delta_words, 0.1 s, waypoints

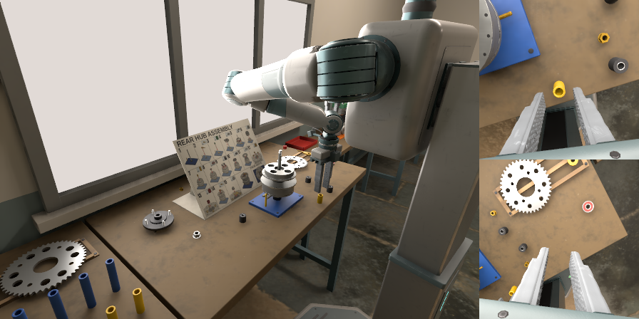R 414 283 1189, 0 100 0, 99 1 15, 31. L 321 508 908, 0 100 0, 78 -1 63, 42. Base. Camera 579, 0 40 92, 100 -1 0

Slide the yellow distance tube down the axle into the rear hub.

R left 1 open 1 L down 8 tipaway 0 B500500500
